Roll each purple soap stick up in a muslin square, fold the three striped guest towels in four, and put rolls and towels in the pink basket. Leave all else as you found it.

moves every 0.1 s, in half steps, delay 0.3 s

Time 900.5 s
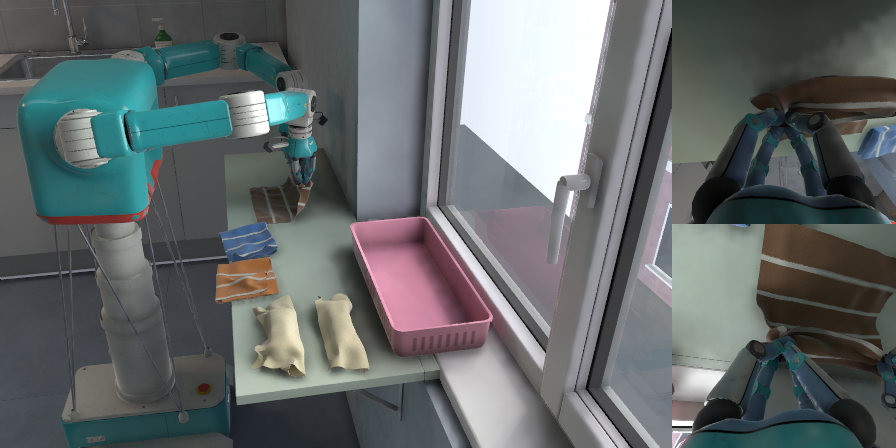C528 R476666627497600508535494594000t500496623i504500627m500507627r490500627e451599557 L470666666500600493582496442003t500509624i508500623m500493623r491500623e419601720

hold
hold
hold
hold
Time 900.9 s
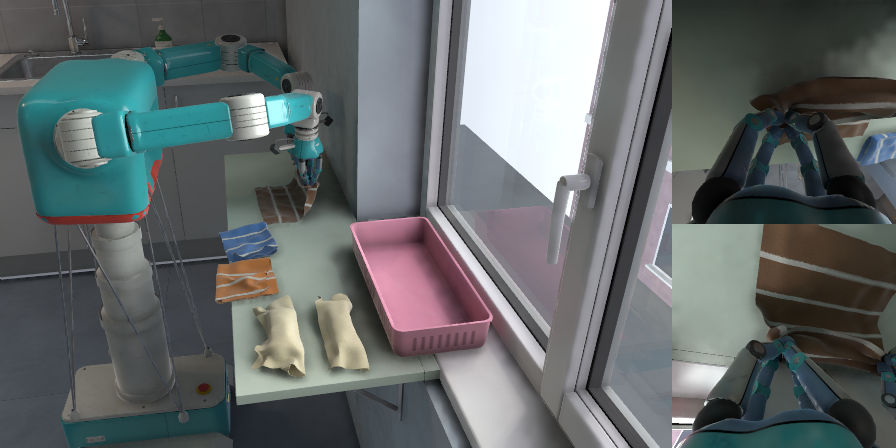C528 R479667628498600509535492594000t500496623i504500627m500507627r490500627e451600558 L473666667501600493581495442003t500509624i508500623m500493623r491500623e420602719

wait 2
R494502499 L492500498
R487506498 L486504497
R482510496 L479510496
R478512496 L478512496
R478512496 L475514496
R479512496 L475514496
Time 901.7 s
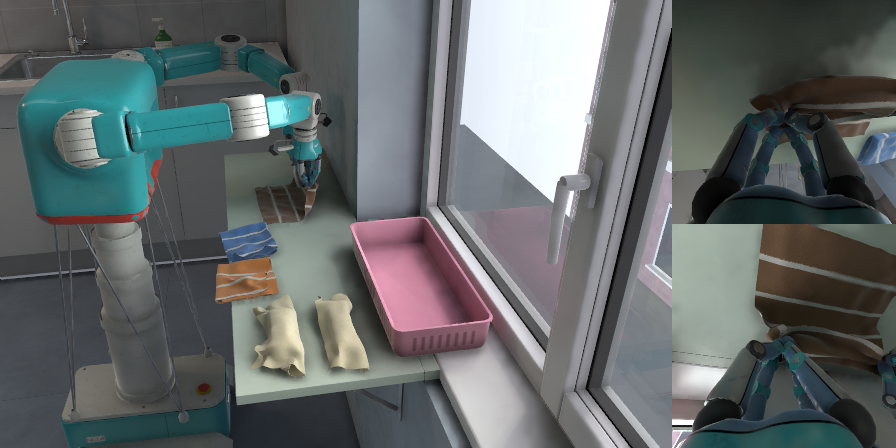C528 R478668627498600509535492594000t500496623i504500627m500507627r490500627e451600557 L471667666501600493581495442003t500509624i508500623m500493623r491500623e419603720

R479514496 L475514496
R478516496 L476514495
R478516496e501500494 L476516495
R479516496 L477516497
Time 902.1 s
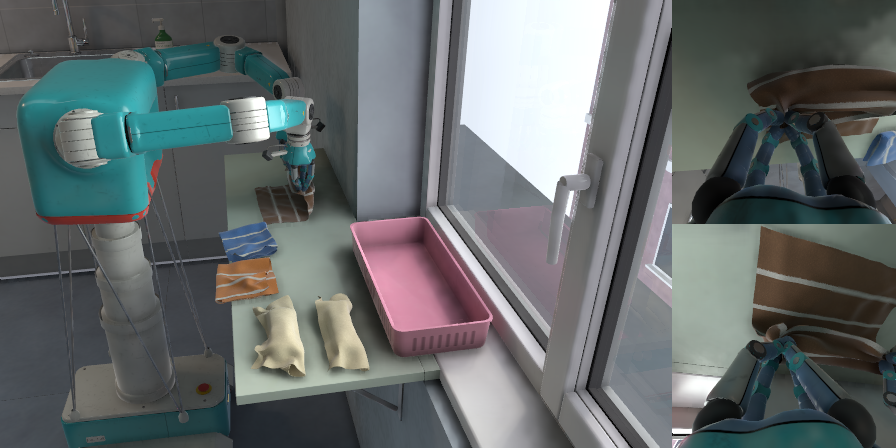C528 R473672627498600509535492594000t500496623i504500627m500507627r490500627e452602555 L466671665501600493581495442003t500509624i508500623m500493623r491500623e418604722

R482516496 L479518498
R482518496 L479518496
R482518496 L479518496
R481518497 L479518496
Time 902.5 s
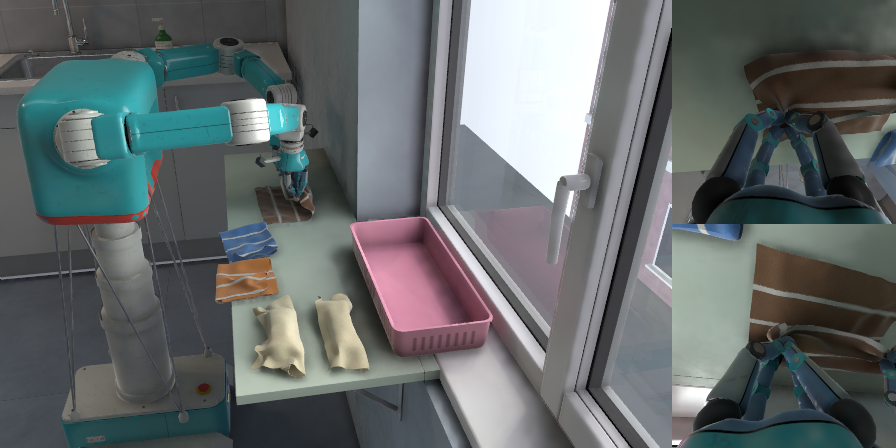C528 R469676626498600509535492594000t500496623i504500627m500507627r490500627e452602554 L461675665502600493581495442003t500509624i508500623m500493623r491500623e417606724

R481520497 L478518496
R481518497 L479516496
R486514497 L483514498
R490508497 L487508498
